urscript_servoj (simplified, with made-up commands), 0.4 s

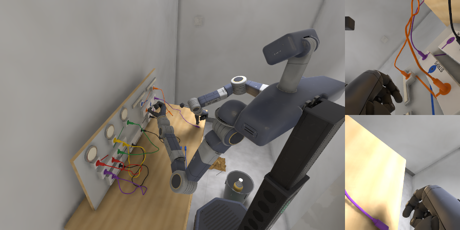R joints -3 78 -106 62 64 -100 130, 505 -49 52, -12 -6 -99, 45 -89 0, 12, tips 17 28 107, 18 66 108, 6 43 74, -10 40 66, -21 39 59. L joints 75 37 -88 92 22 6 -81, 629 267 232, 92 35 19, -36 93 0, 11, tips 17 -28 107, 17 -65 108, 6 -43 75, -10 -40 66, -21 -39 59. Torso joints 639. Base. Camera -244 697 878, 67 -45 -59, -55 -84 2
right: servoj([-0.0607, 1.3591, -1.8527, 1.0792, 1.1121, -1.7527, 2.2771])
right: rq_move(224)
right: set_thumb([0.017, 0.028, 0.107])
right: set_index([0.018, 0.066, 0.108])
right: set_middle([0.006, 0.043, 0.074])
right: set_ring([-0.010, 0.040, 0.066])
right: set_little([-0.021, 0.039, 0.059])
left: servoj([1.3036, 0.6444, -1.5365, 1.6111, 0.3799, 0.1007, -1.4192])
left: rq_move(226)
left: set_thumb([0.017, -0.028, 0.107])
left: set_index([0.017, -0.065, 0.108])
left: set_middle([0.006, -0.043, 0.075])
left: set_ring([-0.010, -0.040, 0.066])
left: set_little([-0.021, -0.039, 0.059])
set_torso([0.639])
set_base([0.000, 0.000, 0.0000])

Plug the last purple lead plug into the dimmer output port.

right: servoj([-0.0845, 1.3024, -1.8859, 1.0202, 1.0912, -1.6926, 2.2842])
right: rq_move(223)
right: set_thumb([0.017, 0.028, 0.106])
left: servoj([1.3032, 0.6451, -1.5357, 1.6121, 0.3803, 0.0994, -1.4188])
left: rq_move(225)
left: set_thumb([0.018, -0.029, 0.107])
left: set_index([0.018, -0.065, 0.108])
left: set_middle([0.006, -0.043, 0.074])
left: set_ring([-0.010, -0.041, 0.065])
set_base([0.000, 0.000, 0.0004])
